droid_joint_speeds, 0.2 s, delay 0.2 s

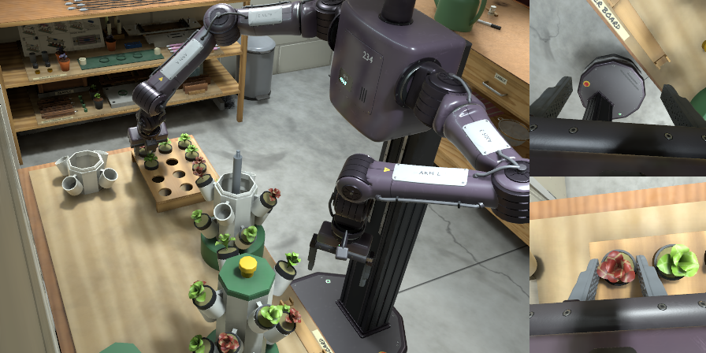R joints 80 35 -122 55 -66 -11 28, 545 -452 71, -1 -47 -88, -100 2 0, 44. L joints 96 80 -113 130 -76 -10 3, 324 304 189, 0 0 -100, 69 -72 0, 110. Torso joints 843. Base. Camera 926 983 1138, -39 -68 -62, -89 44 8

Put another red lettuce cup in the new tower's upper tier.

[0.36, 0.25, 0.10, 0.45, -0.35, -0.09, 0.06, 0.65, 0.00, 0.00, 0.00, 0.00, 0.00, 0.00, 0.00, 0.00, 0.000, 0.000, 0.000, 0.00]
